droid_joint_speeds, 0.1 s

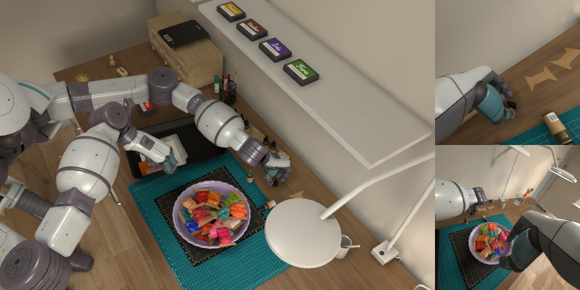R joints 145 26 -83 119 -106 97 -75, 633 83 320, 3 14 -99, 98 -19 1, 26, tips 21 26 153, 22 90 155, 9 54 93. L joints 123 35 -95 67 53 -76 83, 999 331 40, 0 0 -100, -71 -71 0, 28, tips 22 -34 153, 33 -82 154, 9 -81 154. Torso joints 281. Camera 1001 -659 1359, -16 64 -76, 97 24 0

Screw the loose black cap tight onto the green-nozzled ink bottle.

[0.00, 0.00, 0.00, 0.00, 0.00, 0.00, 0.00, 0.78, 0.000, 0.000, 0.000, 0.000, 0.000, 0.000, 0.000, 0.000, 0.000, -0.07, -0.03, -0.03, -0.04, -0.03, 0.07, 0.05, 0.76, 0.000, 0.000, 0.000, 0.000, 0.000, 0.000, 0.000, 0.000, 0.000, 0.002]
